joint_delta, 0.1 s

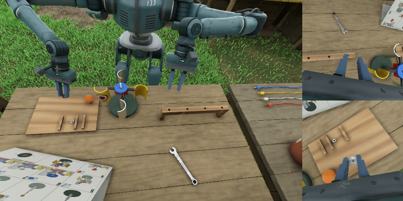R joints 106 64 -119 119 -119 63 73, 484 -293 887, 47 -7 -88, -14 -99 0, 22. L joints 112 55 -96 121 -100 79 62, 477 197 1036, 50 -4 -87, -9 -100 0, 26. Torso joints 346. Base. Camera 833 96 1462, -55 3 -84, -9 99 10

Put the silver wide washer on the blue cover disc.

R552462515524563527482478 L499500500500499499500500
